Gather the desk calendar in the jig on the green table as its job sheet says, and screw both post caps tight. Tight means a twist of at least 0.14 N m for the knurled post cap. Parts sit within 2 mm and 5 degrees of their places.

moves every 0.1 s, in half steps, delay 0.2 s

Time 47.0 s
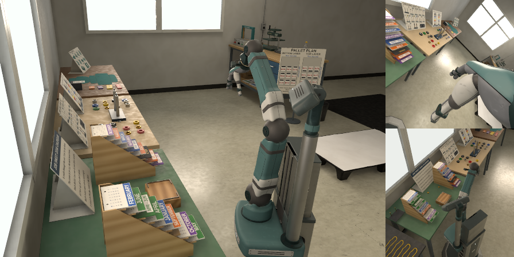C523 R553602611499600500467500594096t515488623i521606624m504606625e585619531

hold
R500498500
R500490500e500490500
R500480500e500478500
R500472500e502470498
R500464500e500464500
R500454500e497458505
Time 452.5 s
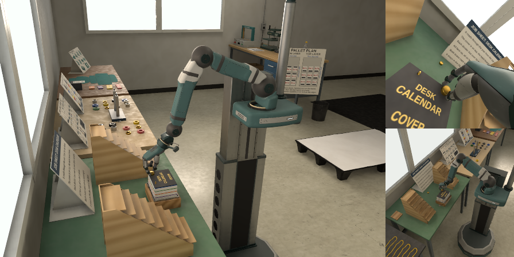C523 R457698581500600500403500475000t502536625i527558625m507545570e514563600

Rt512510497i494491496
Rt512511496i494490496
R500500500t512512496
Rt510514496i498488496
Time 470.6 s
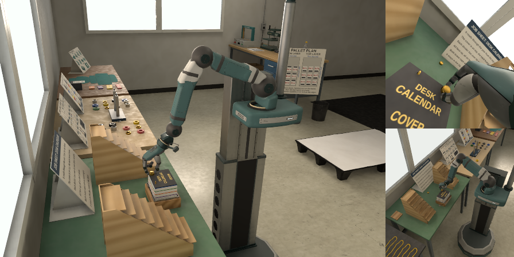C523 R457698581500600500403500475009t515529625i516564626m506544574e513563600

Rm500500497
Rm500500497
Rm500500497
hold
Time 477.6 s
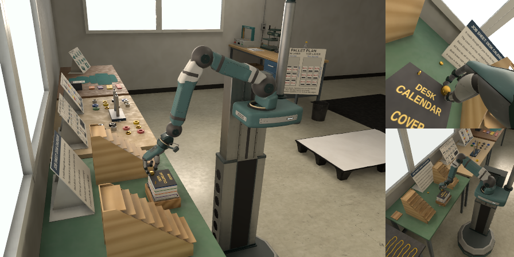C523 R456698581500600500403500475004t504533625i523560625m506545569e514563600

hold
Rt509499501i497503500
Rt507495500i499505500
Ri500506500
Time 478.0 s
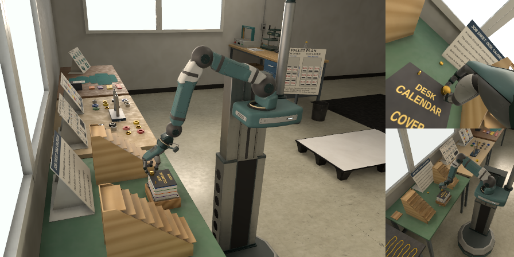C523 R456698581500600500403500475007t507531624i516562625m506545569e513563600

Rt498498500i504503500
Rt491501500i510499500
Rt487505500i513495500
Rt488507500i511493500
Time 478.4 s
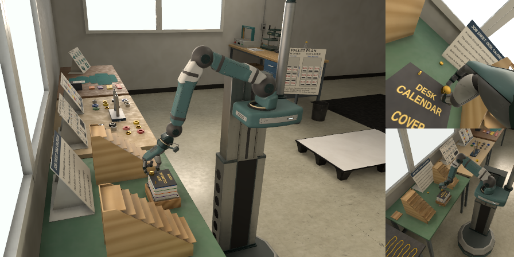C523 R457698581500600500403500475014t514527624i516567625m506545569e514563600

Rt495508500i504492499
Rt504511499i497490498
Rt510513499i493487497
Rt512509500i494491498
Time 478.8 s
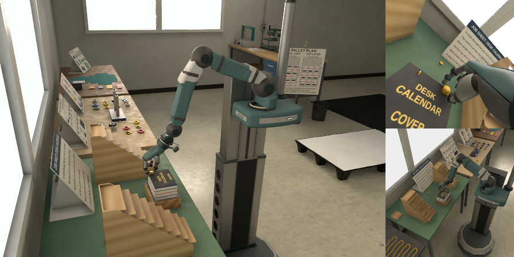C523 R456698581500600500403500475007t499531625i530562625m506545569e514563600

hold
Rt511508499i496492497
Rt511509498i496492496
Ri495492496
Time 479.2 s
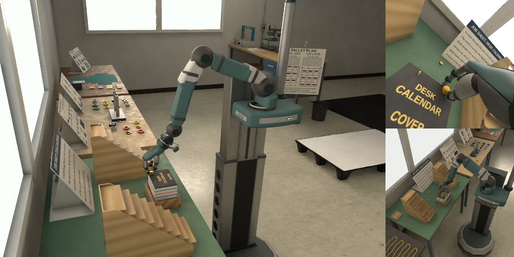C523 R456698581500600500403500475002t503535625i526558626m506545569e514563600

Rt512509497
Rt512510497i495491496
Rt512510497
Rt512511497
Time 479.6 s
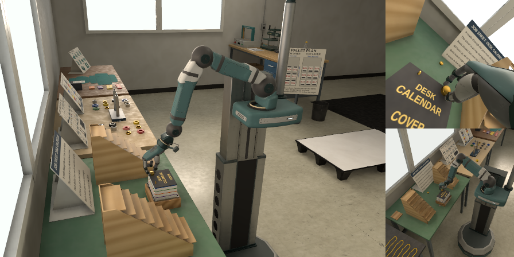C523 R456698581500600500403500475004t504533625i523560625m506545569e514563600

Rt506499500i499502500
Rt505497500i500505500
Rt504495500i501506500
Rt500498500i502503500
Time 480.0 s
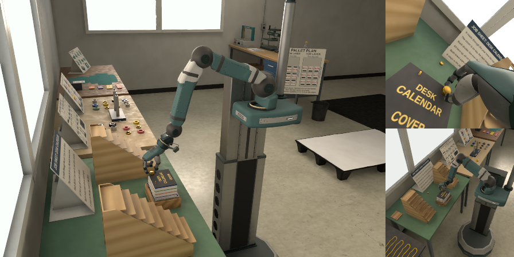C523 R457698581500600500403500475008t506530624i520563625m506545569e514563600

Rt495500500i505500500
Rt492504500i508496500
Rt491506500i508495500
Rt495507500i504494500
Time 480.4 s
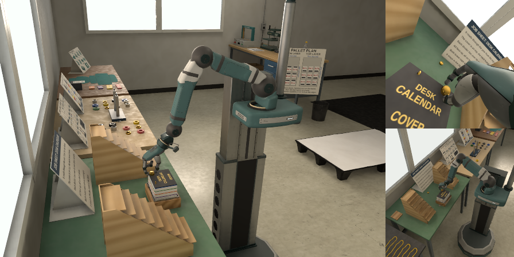C523 R456698581500600500403500475013t506528624i524566625m506545569e513563600

Rt502509500i499492499
Rt509512499i495488497
Rt511512499i494488497
Rt512508500i495492498
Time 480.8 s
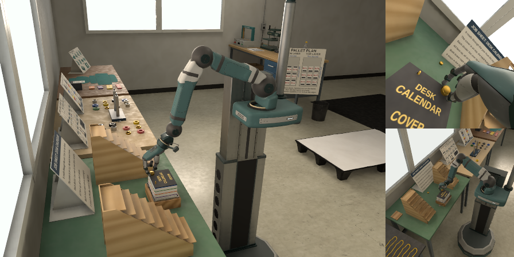C523 R456698581500600500403500475002t500535624i529559625m506545569e513563600

Rt511507500
Ri495492497
Rt510508499
hold
Rt511509498
Ri497492496
hold
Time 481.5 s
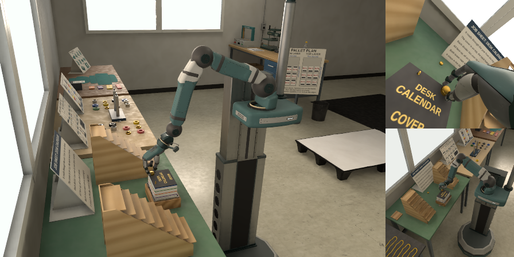C523 R456698581500600500403500475002t503534625i525559626m506545569e514563600

hold
Rt500499500i501502500
Rt498497500i503505500
Rt498497500
Rt498499500i503502500
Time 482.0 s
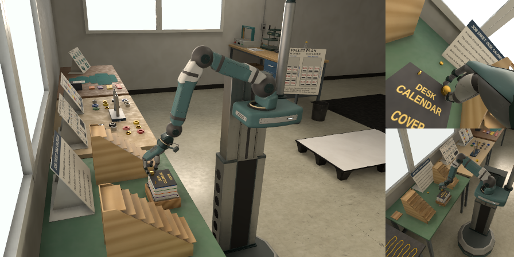C523 R457698581500600500403500475004t504533624i525560625m506545569e514563600

Rt497501500i503499500
Rt497502500i503497500
Rt498503500i502497500
Rt502505500i499495500
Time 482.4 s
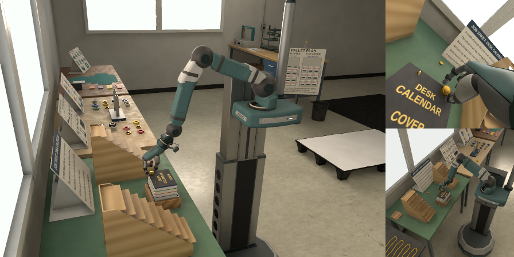C523 R456698581500600500403500475008t501531624i528564625m506545569e514563600

Rt507510499i495491498
Rt511512499i493488497
Rt511508500i494491498
Rt511507500
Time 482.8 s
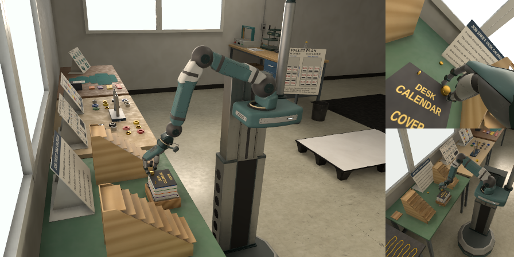C523 R456698581500600500403500475000t501536624i529558625m506545569e513563600

Ri496492497
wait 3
Rt510509499
hold
hold
Rt507512498i497490496
Rt502506499i499495498
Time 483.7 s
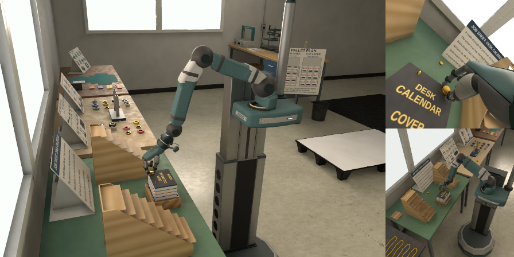C523 R456698581500600500403500475002t503534625i526558626m506545569e514563600

Rt497500500i503502500
Rt497498500i504504500
Rt500496500i500506500
Rt507494499i494507500
Rt512493500i488507500
Rt512494500i488504500
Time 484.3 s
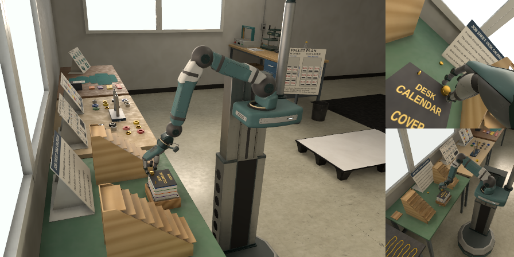C523 R456698581500600500403500475005t500533625i529562625m506545569e514563600

Rt499501500i500499500m500500501
Rt503499500i497500500m500499505
Rt504499500
Rt506498499i497501500
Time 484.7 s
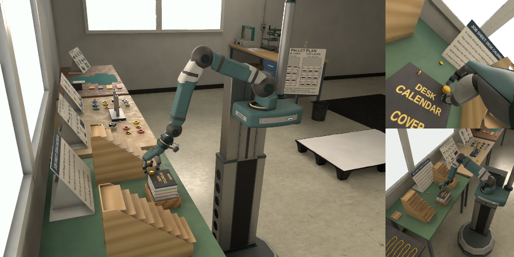C523 R456698581500600500403500475015t511527625i518568626m506544569e514563600

Ri499501500
R503498499i499500500
Ri499500500
hold
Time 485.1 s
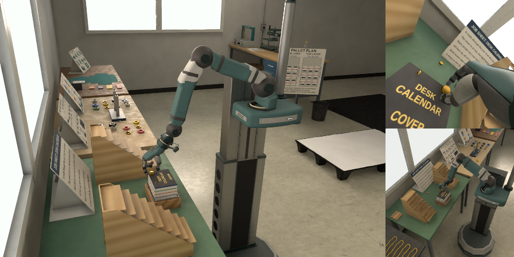C523 R456698581500600500403500475015t515526624i516568626m506543574e514563600

hold
Rt500504500i500495500
hold
Ri500494500
Rt500503500i500499499
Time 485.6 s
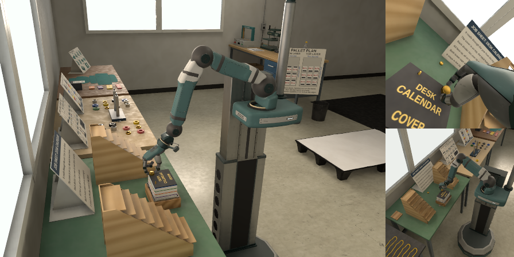C523 R457698581500600500403500475012t515527624i515566626m506543574e514563600

Rt500502500i500495499
Rt500506499i501491498m500500498
Rt501510497i502487496m500500497
Ri502488496m500500497
Rt501511497i502487496m500500497
Rm500500497
Rm500500497
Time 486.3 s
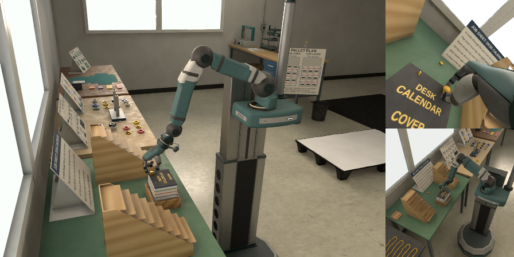C523 R457698581500600500403500475009t515530624i516563625m506544571e514563600

Rm500500497
hold
Rm500500497
hold
Rm500500497
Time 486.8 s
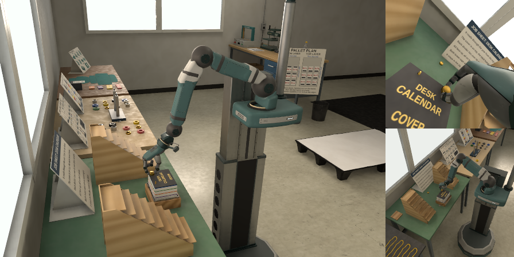C523 R457698581500600500403500475009t515530624i516563625m507544567e514563600

hold
hold
Ri501488497m500501499
hold
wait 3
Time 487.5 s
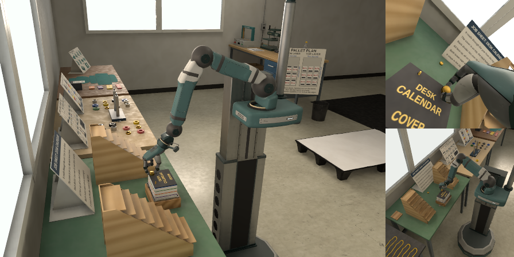C523 R457698581500600500403500475009t515530624i515563626m507545563e514563600

Rt501507498i501493498m500500501
Rt500496500i500504500m500500502
Rt499495500i501505500m500500503
Rt494497500i506503500m500500503
Rt488501500i511498500
Rt486506500i513494500m500500502
Rt490508500i509493500
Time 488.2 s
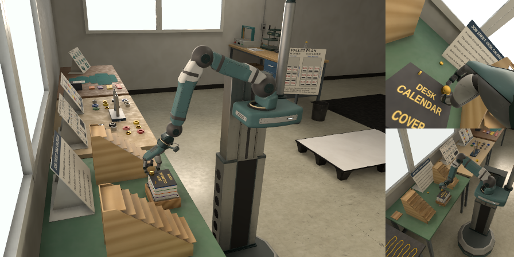C523 R457698581500600500403500475015t511526624i519567626m507545566e514563600

Rt498509500i503492499m500500502
Rt506511499i496489498
Rt510512499i494488497
Rt511508499i495492497
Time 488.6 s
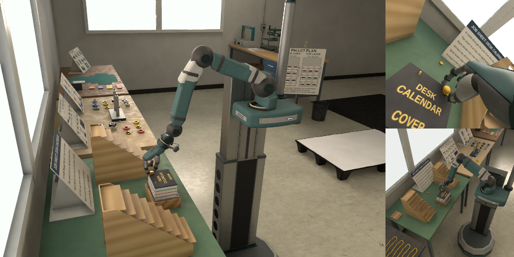C523 R457698581500600500403500475002t500534624i530559625m507545568e514563600

Rt510507499i495492497
Rt511507498i495493497
Rt511508498i494493497m500500501
R499500502t512509498
Rt512509497i494492496
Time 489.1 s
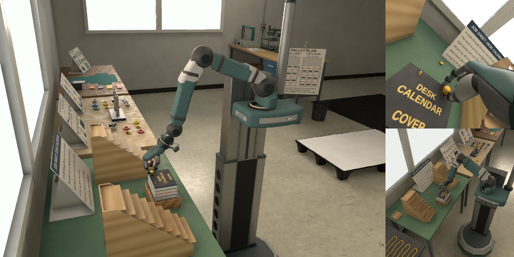C523 R457698581500600500403500475002t503534624i526557626m507545568e514563600

Rt513510497i495491496
Rt513511496i495490496
Rt513512497i497489497
Rt510498500i497502500
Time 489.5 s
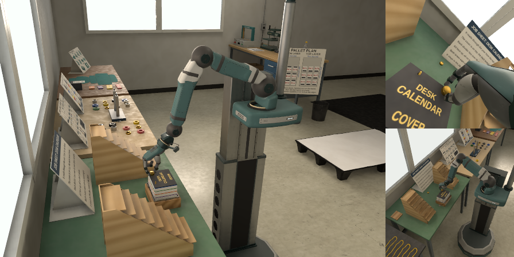C523 R457698581500600500403500475006t505532624i520561626m507545569e514563600

Rt509496501i498505500
Rt506496500i499505500
Rt498497500i503503500
Rt491500500i509500500
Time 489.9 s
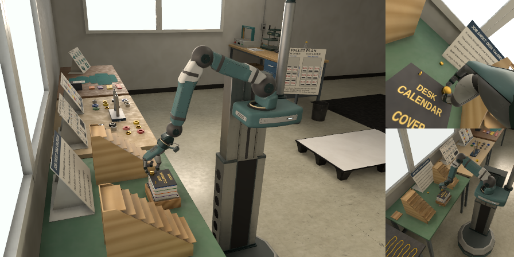C523 R457698581500600500403500474011t511529624i516564626m507545569e514563600

Rt487505500i513496500
Rt487507500i512494500
Rt495508500i506492500
Rt503510499i498490498
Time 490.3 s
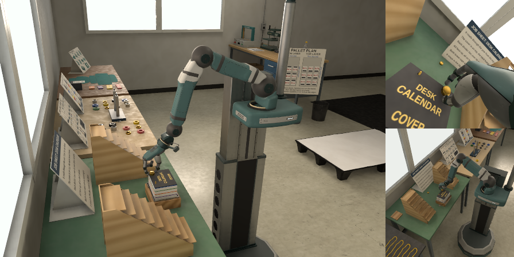C523 R457698581500600500403500475013t506527624i524566626m507545569e514563600

Rt509513499i494487497
Rt511509499i494491497
Rt511508499
Ri495493497
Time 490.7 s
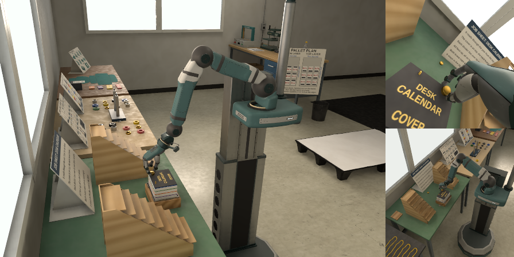C523 R457698581500600500403500475001t501535624i528556625m507545569e514563600

Rt511508498i495493497
Rt512509498i495493497
Rt513510497i495493497
Ri495493497
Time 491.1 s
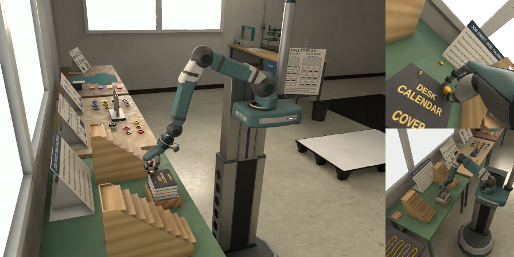C523 R457698581500600500403500475003t503533624i525557625m507545569e514563600

Rt513511497i495492497
Rt510512496i496492497
Rt502498499i496505500
Rt498494500i497508501
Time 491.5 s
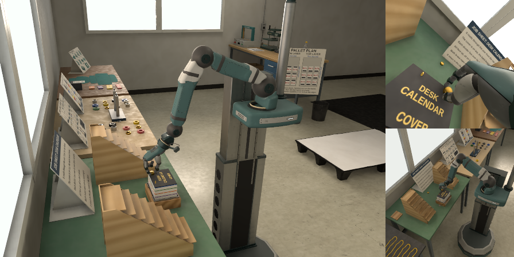C523 R457698580500600500403500474005t513532624i519558625m507545569e514563599

Rt497490501i498510501
Rt495495500i501505500
Rt492498500i507501500
Rt487503500i512497500
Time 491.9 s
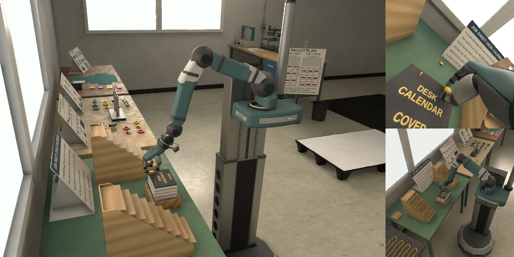C523 R457698581500600500403500475012t516528624i515566626m507545569e514563600

Rt486507500i513494500
Rt491508500i508493500
Rt500509500i501491499
Rt507511499i495489497
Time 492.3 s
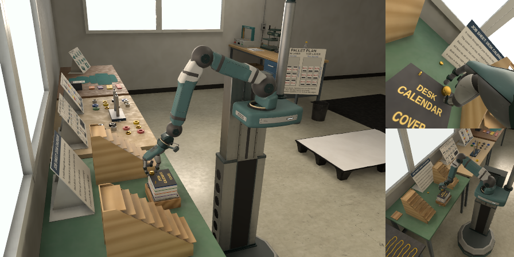C523 R457698581500600500403500475011t503529624i527564626m507545569e514563600

Rt510512498i493488496
Rt511508499i495493498
hold
Rt511508499i496494498
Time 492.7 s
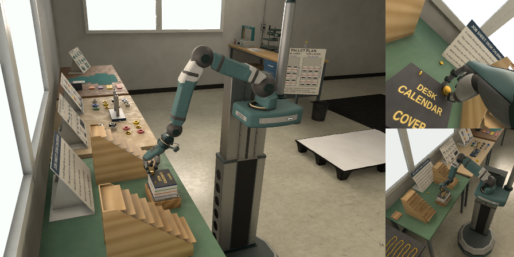C523 R457698581500600500403500475000t502535624i527556625m507545569e514563600

Rt512509498i496494497
Rt513509497i495494497
Rt513510497i495493497
Rt513511497i494493497
